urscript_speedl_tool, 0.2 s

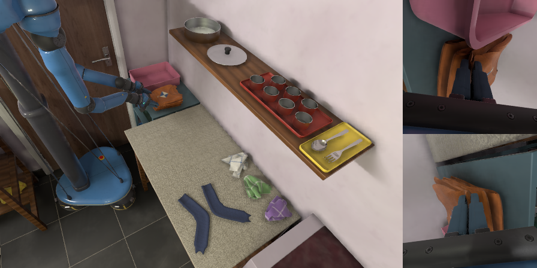R -233 1086 1212, 74 58 35, -50 82 -28, 6. L -302 1086 1337, 76 57 31, 50 -82 28, 8. Base. Camera 1147, 5 75 66, 100 -7 0

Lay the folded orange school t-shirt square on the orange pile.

speedl(in_tool([0.003, -0.001, -0.013, 0.00, 0.00, 0.00]), a=5) # right
rq_move(197) # right
speedl(in_tool([0.001, 0.000, -0.010, 0.00, 0.00, 0.00]), a=5) # left
rq_move(202) # left
set_base([0.000, 0.000, 0.00])
